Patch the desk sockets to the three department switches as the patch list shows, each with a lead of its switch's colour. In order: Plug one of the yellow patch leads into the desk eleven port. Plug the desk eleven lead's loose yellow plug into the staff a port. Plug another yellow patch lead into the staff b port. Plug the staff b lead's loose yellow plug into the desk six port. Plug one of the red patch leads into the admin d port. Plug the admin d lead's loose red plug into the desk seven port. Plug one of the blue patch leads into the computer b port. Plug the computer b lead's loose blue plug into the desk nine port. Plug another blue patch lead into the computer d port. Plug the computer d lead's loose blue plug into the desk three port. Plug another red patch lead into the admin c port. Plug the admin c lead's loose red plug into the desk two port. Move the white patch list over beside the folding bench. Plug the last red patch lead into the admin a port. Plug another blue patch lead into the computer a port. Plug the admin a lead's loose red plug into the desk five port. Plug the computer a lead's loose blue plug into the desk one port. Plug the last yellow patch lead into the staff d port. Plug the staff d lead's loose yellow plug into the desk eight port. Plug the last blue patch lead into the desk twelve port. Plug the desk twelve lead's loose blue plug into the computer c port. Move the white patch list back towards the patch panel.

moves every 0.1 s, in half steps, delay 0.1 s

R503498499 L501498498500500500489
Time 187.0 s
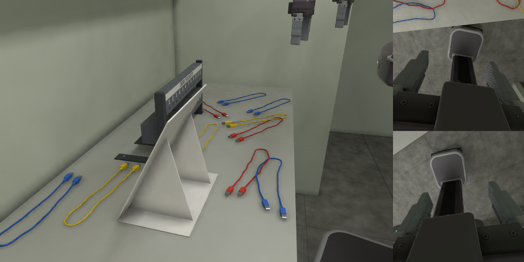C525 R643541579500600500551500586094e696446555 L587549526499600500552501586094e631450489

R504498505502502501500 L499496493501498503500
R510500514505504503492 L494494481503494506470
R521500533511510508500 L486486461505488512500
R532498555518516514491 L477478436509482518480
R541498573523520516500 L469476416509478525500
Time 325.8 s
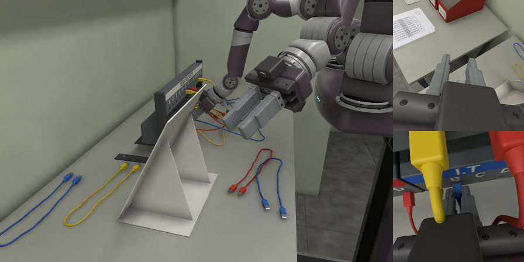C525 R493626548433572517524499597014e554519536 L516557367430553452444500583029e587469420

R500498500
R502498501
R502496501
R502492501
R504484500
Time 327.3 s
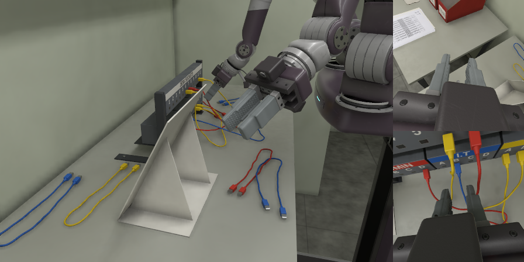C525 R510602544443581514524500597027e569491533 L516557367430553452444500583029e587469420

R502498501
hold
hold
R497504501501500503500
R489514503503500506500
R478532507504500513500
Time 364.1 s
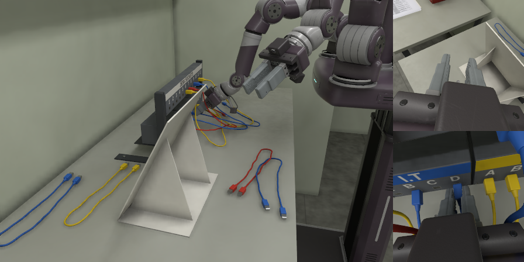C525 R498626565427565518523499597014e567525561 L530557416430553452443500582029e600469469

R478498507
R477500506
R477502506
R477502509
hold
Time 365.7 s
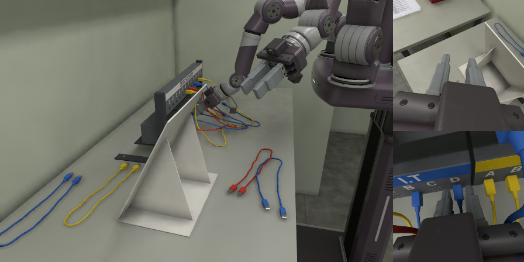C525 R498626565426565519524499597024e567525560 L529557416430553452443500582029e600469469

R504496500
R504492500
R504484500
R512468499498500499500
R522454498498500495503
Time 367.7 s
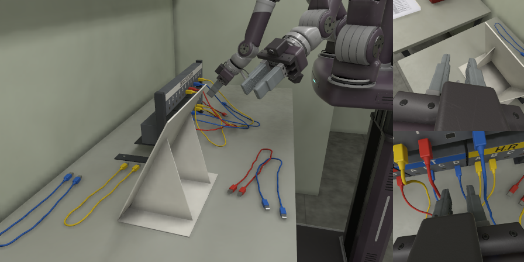C525 R513606561439578515524500597027e578499560 L530557416430553452443500583029e600469469

R468546510505500521500
R476534508503500515500
R487520504502498510500
R496506503
R501500503501500503500
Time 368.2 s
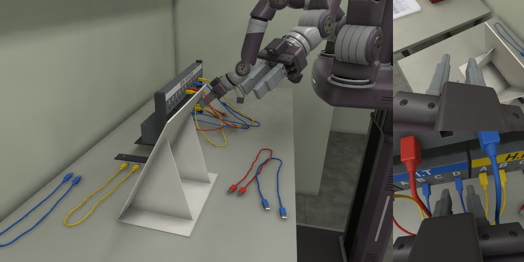C525 R505616563429568518524500597027e572513559 L529557416430553452444500583029e600469469

hold
hold
R497502501
R492504503
R483510507
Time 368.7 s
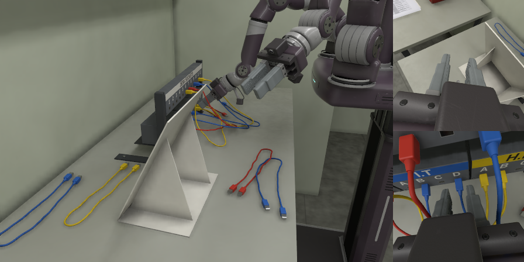C525 R504617563428567518524500597027e571514559 L529557416430553452443500582029e600469469

R477514509
R478520507
R483522507
R490522506
R496520503
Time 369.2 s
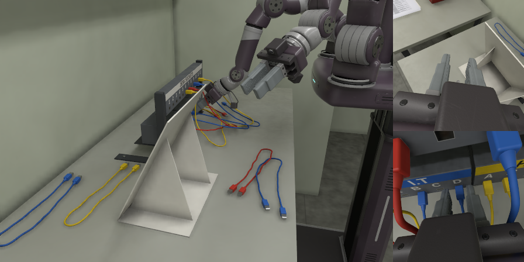C525 R498622565428567518524499597027e568520561 L529557416430553452444500583029e600469469

R499514502
R499508502
hold
R502500501
R502498501500500500473
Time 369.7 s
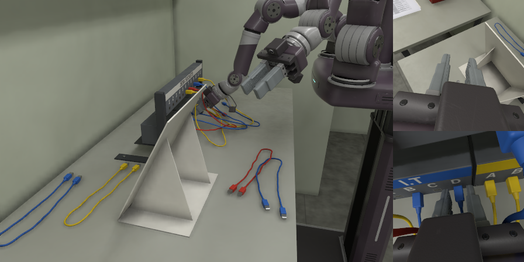C525 R497625565428567518524499597027e567524561 L529557416430553452443500582029e600469469

hold
R502498501
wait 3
R496498503
R491496504
R486496506
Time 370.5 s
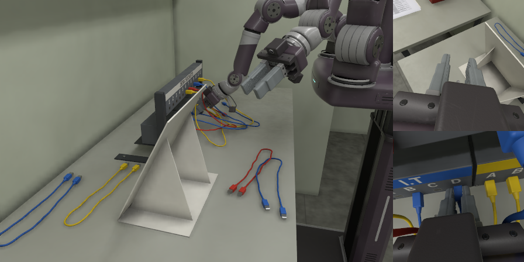C525 R497625565428567518524499597014e567524561 L530557416430553452443500582029e600469469

R480494508
R477496506
R475500505
R474502507
R476502508
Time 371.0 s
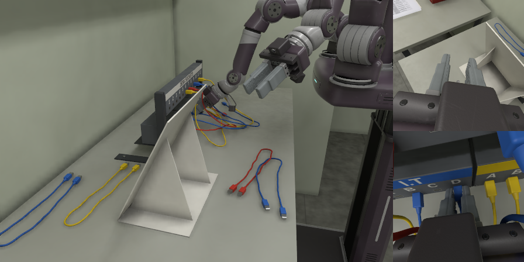C525 R497625565429568518524499597014e567524561 L531557416430553452443500583029e600469469

R476500508
hold
R474498507
hold
hold
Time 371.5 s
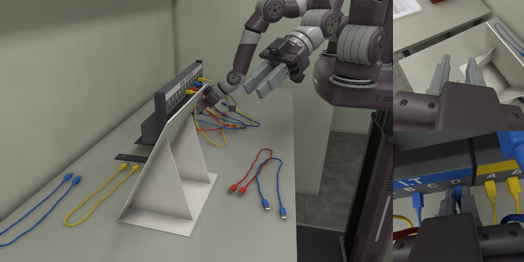C525 R497625565429568518523499597014e567524561 L531557416430553452443500582029e600469469

R481498506
R488498505
R494498503
R499498502500500504510
R502498501500500504509
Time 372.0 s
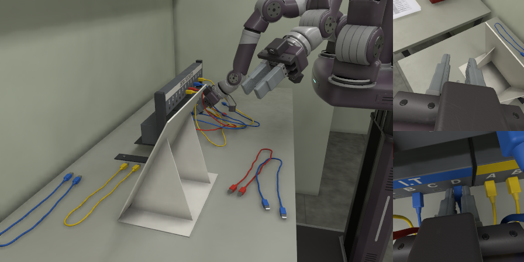C525 R497625565429568518524499597014e567524561 L530557416430553452443500582029e600469469

hold
R502498501
hold
R504492502
R506484501
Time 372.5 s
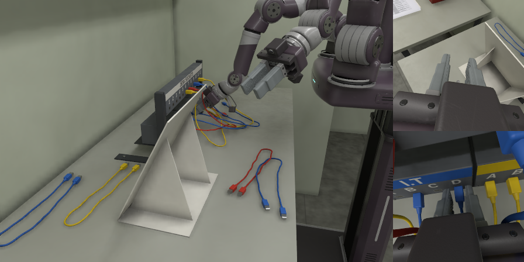C525 R497625565428567518524499597023e567524561 L529557416430553452443500582029e600469469

R512468499499500497500
R521452495498500495503
R539438491496500487500
R557432489495500479500
R563432488495500479500
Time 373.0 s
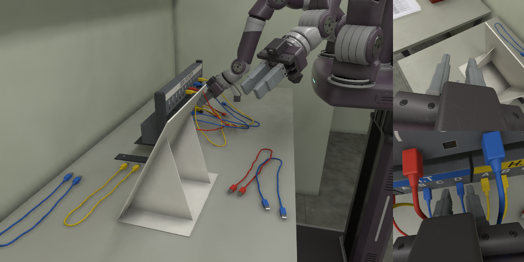C525 R503614563432572516523500597026e571513561 L529557416430553452443500582029e600469469

R557438487495502479500
R543456491495502484500
R528472494497500489503
hold
hold
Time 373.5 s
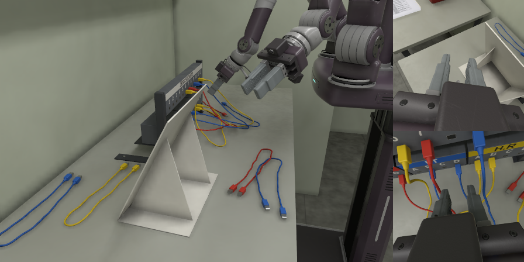C525 R514602561442581514523500597029e580495561 L530557416430553452443500582029e600469469

hold
R504498502
hold
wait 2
R513498509500504500500
R527498517502508501497
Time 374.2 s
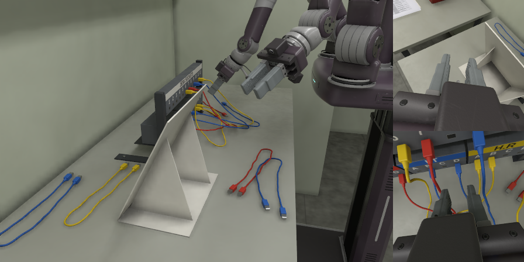C525 R515602561443581514524500597029e581495561 L529557416430553452443500582029e600469469

R545496535501514503500
R557496555501522503500
R556498579503526504500
R546498598503528504500
R538498608503530504500
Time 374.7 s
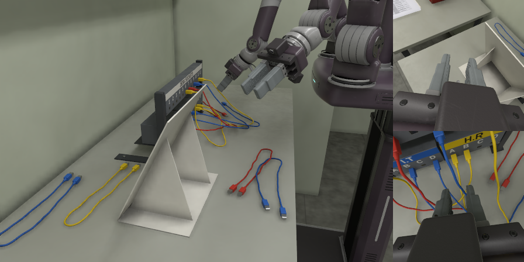C525 R526601572444579523538500592026e584492564 L530557416430553452443500582029e600469469

R535500611503530504500
R530498611503528504500
R530498611505530503500
R530504611505532503500
R529514608504532505500
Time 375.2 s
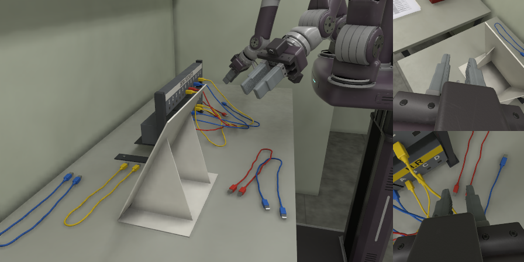C525 R534601601450577539561500579026e585491578 L530557416430553452444500583029e600469469

R525532603504532505500
R519552593505534503500
R511572574505534503500
R504586552505534503500
R501590537505528503500
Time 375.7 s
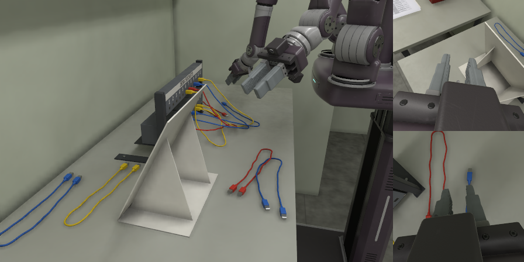C525 R539612626461574555582500558026e579503590 L530557417430553452444500583029e600469469

R500582527504524502500
R501558519504518502500
R502536510502510501500
R501518503
R502504501
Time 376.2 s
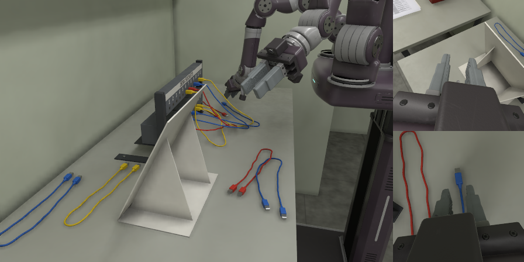C525 R538631633472572564591499541026e570522593 L529557417430553452444500583029e600469469

hold
hold
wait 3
R501500498
hold
R503498499
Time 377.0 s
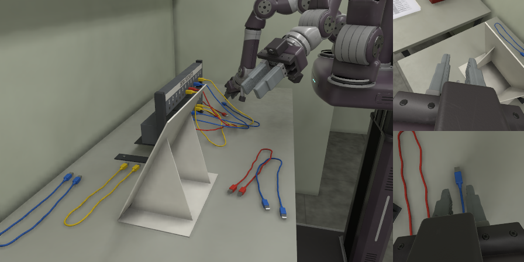C525 R538632633472572564591499540026e570523593 L530557416430553452443500582029e600469469

hold
hold
R500502504
R496506512
R493512521
R490518528
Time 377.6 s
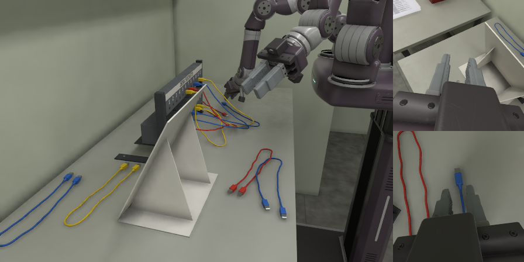C525 R538633635472572564591499540026e570524593 L530557416430553452443500583029e600469469

R487524534
R487526534499498502500
R492526525
R497526514
R499524506
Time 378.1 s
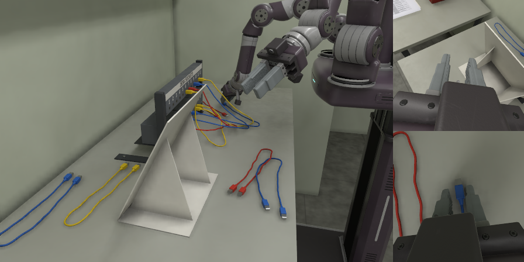C525 R534640643472572563591500541026e570531599 L530557417430553452444500583029e600469469

R501518503
R501512503
R502508501
hold
hold
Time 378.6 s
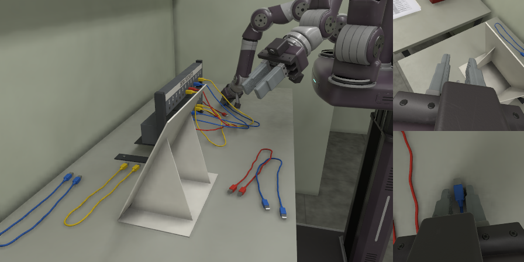C525 R534643643471572564591500541026e569536600 L530557416430553452443500582029e600468469

R502502501
R502500501501500498474
hold
hold
hold
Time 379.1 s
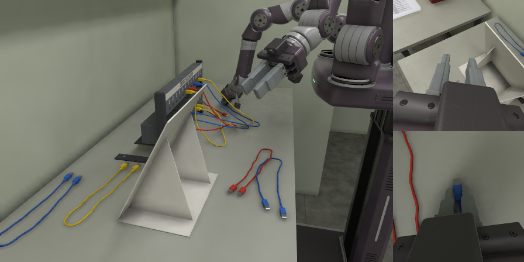C525 R534643643471571564591500541014e569536600 L529557416430553452443500582029e600469469

R504498502
R504490502
R502480501
R503462499
R501444498
R503438499
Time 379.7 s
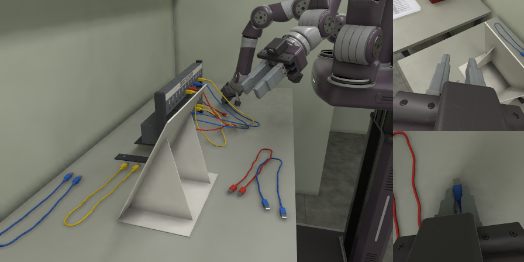C525 R534639643471572564591500541014e570532600 L529557417430553452443500582029e600469469

R502440501
R502456501
R502472501
hold
hold
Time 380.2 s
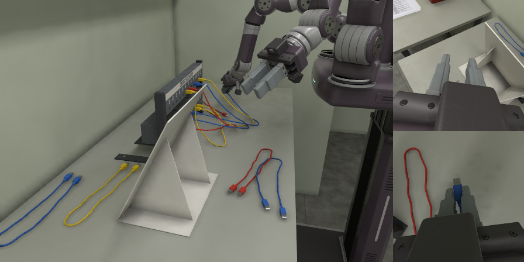C525 R534626643472572564591500541014e572520599 L530557416430553452443500582029e600469469

R502498501
hold
hold
hold
R510492494499498502500
R520484488499496502500
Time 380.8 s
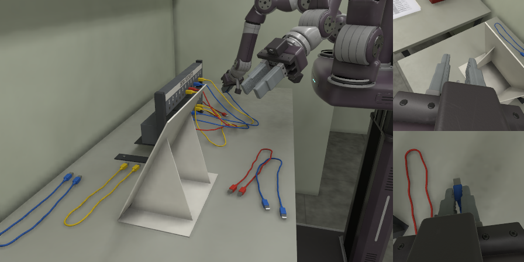C525 R534626643471572564591500541014e572519599 L530557416430553452443500582029e600469469

R539468477500492500500
R555456468498490499500
R564446459498488499500
R571442454500486500500e537434481
R568442447501484498500e518464491 Le503504504
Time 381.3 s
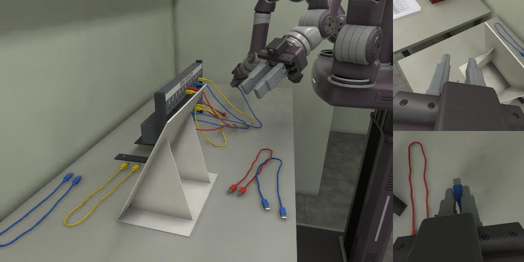C525 R547615635465572560587500550014e579508596 L530557416430553452443500582029e600469469

R560442441501484498500
R549442431500484500500
R536442422500482500500e559442438 Le500498500
R518448413500482500500
R504452405498482499500
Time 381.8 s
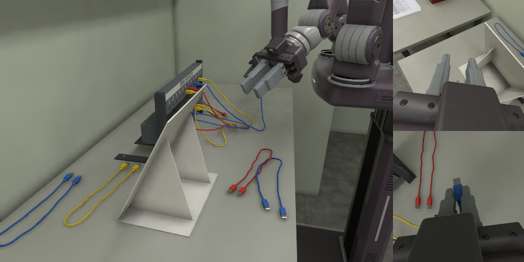C525 R560600616456571554578500563014e589491586 L530557417430553452443500582029e601469470

R490456402498482499500
R483460403500482500500
R481462402500482500500
R481462402498482499500
R480464399498482499500
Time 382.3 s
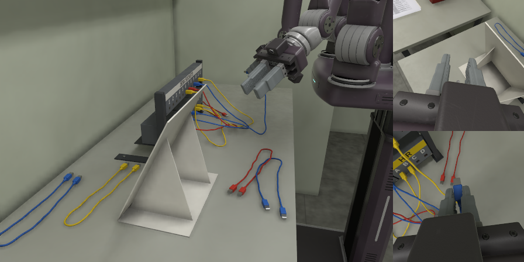C525 R557588590448572547567500575014e599480567 L530557416430553452443500582029e601469470

R476468399498482499500
R472472398498482499500
R468476397498482499500
R463484397500482500500
R459490397500482500500
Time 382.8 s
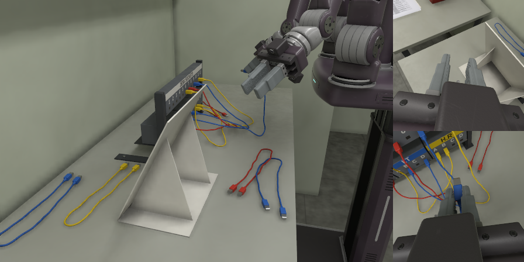C525 R550581562442572538554500584014e606475555 L530557416430553452443500582029e601469470

R456494398498480499500
R455496400497480501500
R454498402497482501500
R452498401498482499500
R452500403498482499500
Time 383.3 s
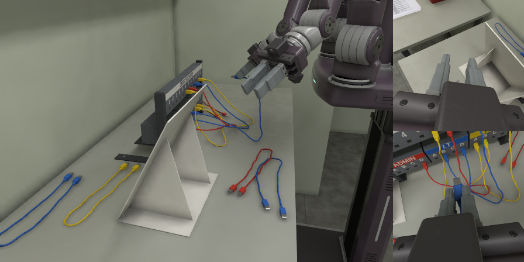C525 R538580535437572528540500592014e604479545 L530557416430553452443500582029e601469470

R449502408497482501500
R441508427497484501500
R433514451497488501500
R426520473499490502500
R426524486499492502500
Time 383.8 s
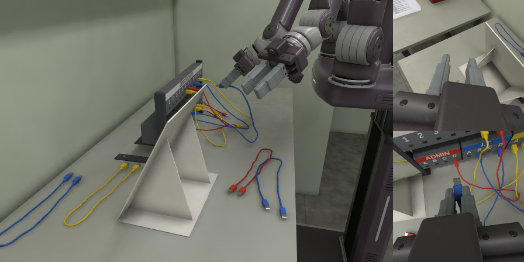C525 R522582516434573519528500596014e596488536 L530557416430553452443500582029e601469470

R427524493
R433526499499496502500
R440530503
R447532506
R454532510
